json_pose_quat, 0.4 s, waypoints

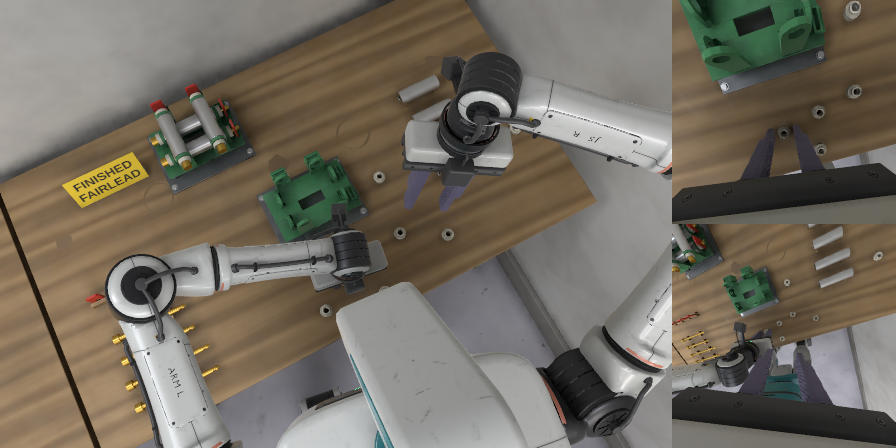R 369 -143 319, -14 17 -98, -35 -93 -11, 42. L 336 -9 26, 0 0 -100, 0 -100 0, 34. Base. Camera 187 57 1128, 23 -7 -97, -32 -95 -1
{"right": {"position": [0.369, -0.143, 0.319], "rotation": [0.070, -0.979, 0.171, 0.085], "gripper": 0.042}, "left": {"position": [0.336, -0.009, 0.026], "rotation": [0.000, -1.000, -0.001, -0.001], "gripper": 0.034}, "base": [0.000, 0.000, 0.000]}

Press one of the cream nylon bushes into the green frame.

{"right": {"position": [0.398, -0.123, 0.284], "rotation": [0.122, -0.937, 0.294, 0.144]}, "left": {"position": [0.337, -0.009, 0.022], "rotation": [0.001, -1.000, 0.001, 0.000], "gripper": 0.000}}
